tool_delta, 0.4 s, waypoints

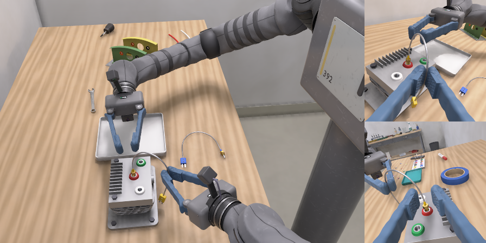R -134 594 604, 14 14 -98, -99 7 -13, 20. L -30 606 519, -64 25 73, 75 1 66, 0. Camera 731, 0 65 76, 100 0 0

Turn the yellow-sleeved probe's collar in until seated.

R526516488463481540500 L501504500500501500499
